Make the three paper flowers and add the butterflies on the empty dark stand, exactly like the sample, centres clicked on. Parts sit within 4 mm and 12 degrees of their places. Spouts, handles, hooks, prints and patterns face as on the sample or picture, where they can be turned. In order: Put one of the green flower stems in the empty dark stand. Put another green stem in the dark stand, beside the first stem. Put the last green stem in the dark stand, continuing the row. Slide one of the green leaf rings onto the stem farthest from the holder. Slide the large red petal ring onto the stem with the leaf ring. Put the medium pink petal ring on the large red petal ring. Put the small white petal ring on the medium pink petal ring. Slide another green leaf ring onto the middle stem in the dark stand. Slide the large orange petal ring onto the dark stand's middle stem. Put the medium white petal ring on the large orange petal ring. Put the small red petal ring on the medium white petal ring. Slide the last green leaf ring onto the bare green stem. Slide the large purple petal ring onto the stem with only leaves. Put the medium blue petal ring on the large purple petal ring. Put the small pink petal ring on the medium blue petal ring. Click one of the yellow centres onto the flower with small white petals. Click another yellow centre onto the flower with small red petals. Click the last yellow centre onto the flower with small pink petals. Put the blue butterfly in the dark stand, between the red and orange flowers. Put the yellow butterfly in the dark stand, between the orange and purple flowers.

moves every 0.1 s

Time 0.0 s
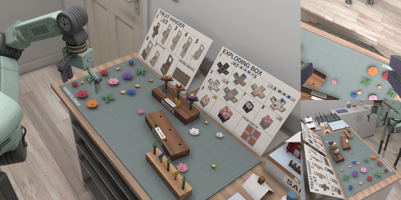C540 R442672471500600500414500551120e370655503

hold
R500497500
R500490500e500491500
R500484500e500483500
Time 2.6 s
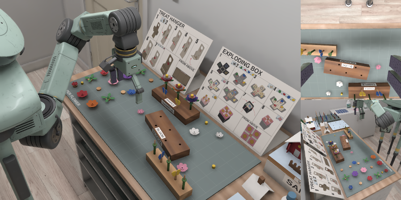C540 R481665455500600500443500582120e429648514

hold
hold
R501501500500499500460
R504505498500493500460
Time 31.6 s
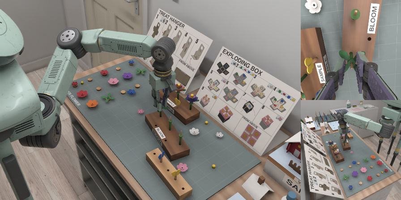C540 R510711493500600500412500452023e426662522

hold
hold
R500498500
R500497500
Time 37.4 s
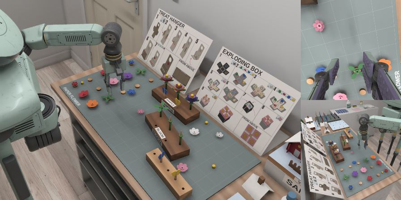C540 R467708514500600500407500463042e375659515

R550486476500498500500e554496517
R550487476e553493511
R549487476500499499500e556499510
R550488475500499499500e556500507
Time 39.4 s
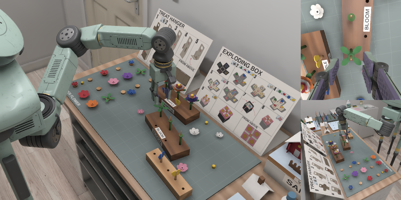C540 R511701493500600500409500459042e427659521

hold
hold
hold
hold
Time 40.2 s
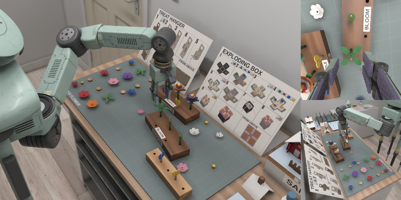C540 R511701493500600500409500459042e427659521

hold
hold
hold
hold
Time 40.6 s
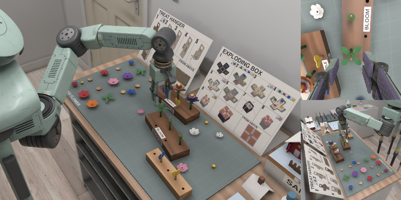C540 R511701493500600500409500459042e427659521

hold
hold
hold
hold
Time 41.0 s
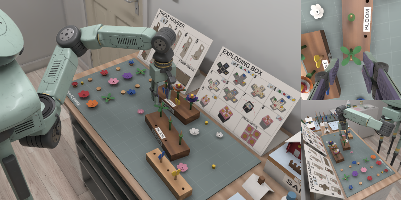C540 R511701493500600500409500459042e427659521

hold
hold
hold
hold
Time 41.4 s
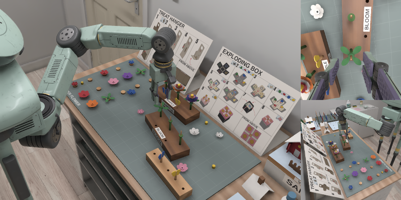C540 R511701493500600500409500459042e427659521

hold
R491502504500500500514
R480504510
R467506517
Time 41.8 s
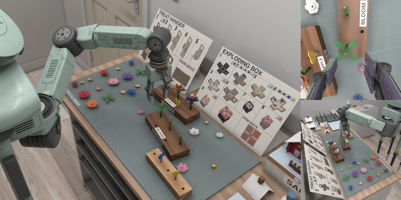C540 R505703496500600500409500459053e422660522

R459508521
R454509523
R452510524
R451510525
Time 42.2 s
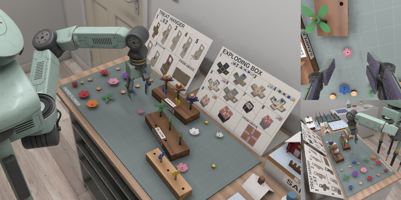C540 R486706505501600500409501459056e402665525

R452510525
R452510524e448506490
R452511524e446499484
R452511524e450504483
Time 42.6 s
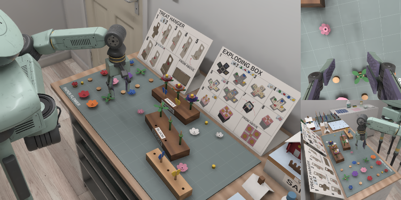C540 R466711515501600500409501459056e380668521

R452511524e453510482
R453512523e454502476
R454512523e457500474
R453512523
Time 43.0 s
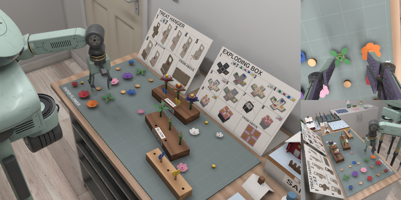C540 R446716525501600500409500459056e360671511

R454514524e464508475
R457515522e469500473
R463514519e476500477
R473513514e483506485
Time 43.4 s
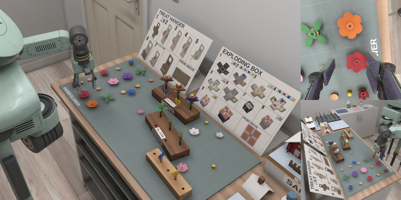C540 R429722533500600500409500459056e346673501

R484511508
R494507503
hold
R500500500
hold
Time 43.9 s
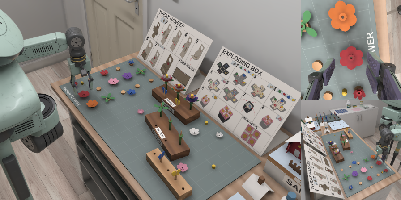C540 R426724534500600500409500459056e344675499

R500501500
R500506499
R501511499
R501513499
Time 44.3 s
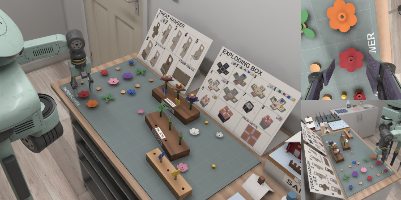C540 R426727534500600500409500459056e344676499

R500511499
hold
R500502500
hold
R500500500500501500486
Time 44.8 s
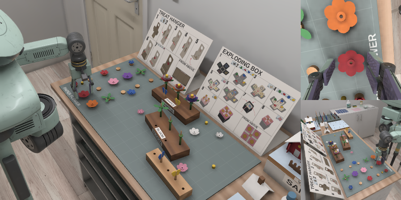C540 R426730534500600500409500459056e343678499

hold
hold
hold
hold
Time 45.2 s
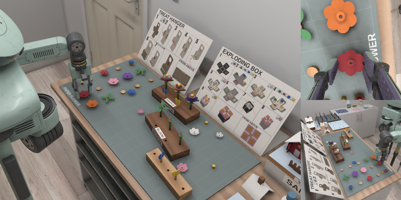C540 R426729534500600500408500460044e343678499

hold
R500497500
R500491500
R500486500500500500497
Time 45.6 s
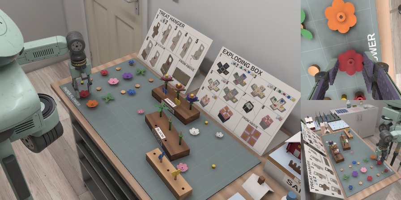C540 R426728534500600500408500460042e343677499

R500486500500500500490
R500490500500500500490
R500496501500500500505
hold
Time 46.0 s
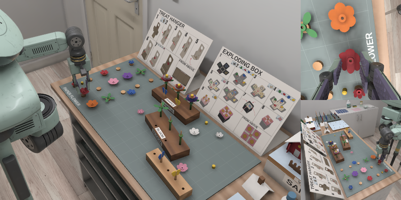C540 R426723534500600500408500460032e344675499

R500500500
hold
hold
hold
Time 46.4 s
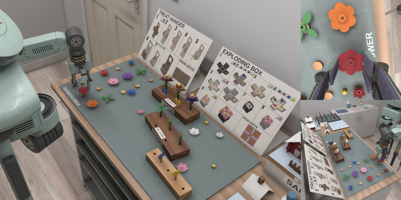C540 R426723534500600500408500460042e344675499

R509498496
R519494490
R532489484
R541486480
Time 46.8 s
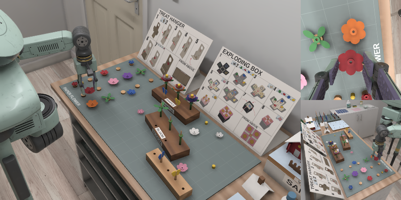C540 R436720529500600500408500460042e348672502

R546485478500499500500
R547485477
R546485477
R546485477500500500500
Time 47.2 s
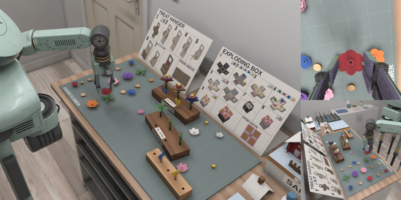C540 R455714520500600500409500459042e364664511

R546486477
R546486476e547495519
R548486476e550498518
R548486477
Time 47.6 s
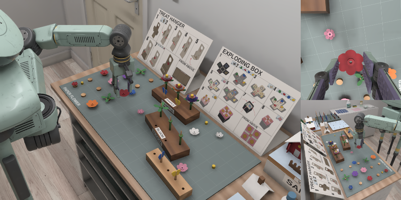C540 R475708510499600500409499459042e384660519

R547486477e552495510
R546487477e553501509
R548489476e554498504
R548490476
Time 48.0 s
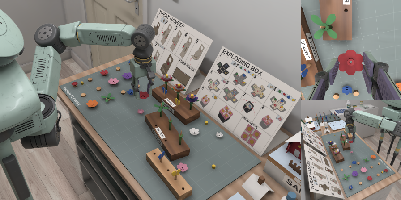C540 R495703501499600500409499459042e406658522

R543491478
R538494481
R529499486e532504498
R518503492e522514503
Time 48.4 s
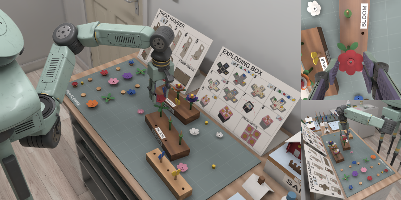C540 R509701493499600500409499459042e424656520

R508503496e512513504
hold
R500500500
hold
hold
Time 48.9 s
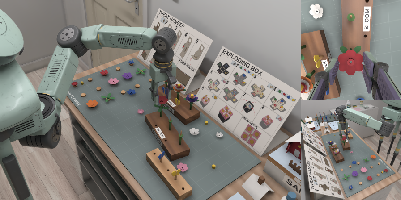C540 R511701493500600500409500459042e427659521

R500503500500499500500
R499507500
R499511500
R500512500
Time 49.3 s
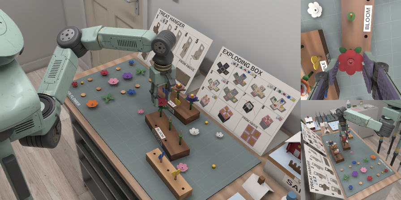C540 R510705493500600500409500458042e427660522

R500512500
R500511500500500500513
R500507500
R500503500
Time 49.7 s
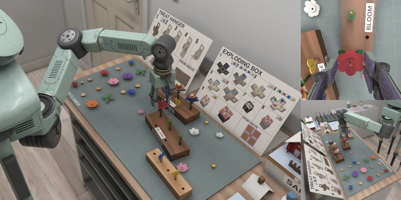C540 R510708493500600500409500458049e426662522

R500501500
hold
hold
hold
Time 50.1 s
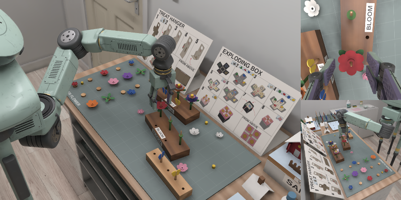C540 R510709493500600500409500458056e426662522

hold
hold
hold
R500489499500503500500
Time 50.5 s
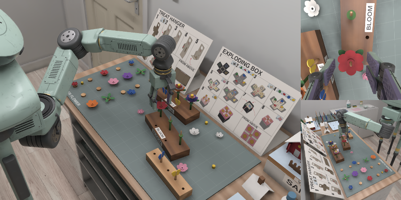C540 R510708493500600500409500459056e426662522

R501478496500507500500
R505473485500513500500
R508476473500517500500
R511484464500519500500
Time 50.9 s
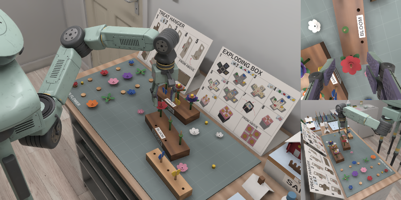C540 R513698485500600500403500477055e431659520

R512492460500519500488
R512499459500519500500
R513503458500519500500
R513506459500519500500
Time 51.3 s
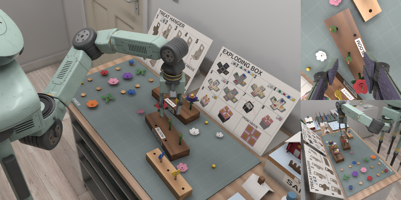C540 R518698468500600501400500505043e443658515

R512508459499519500500
R512510459499520500500
R512513460500519500500
R512517461500519499500
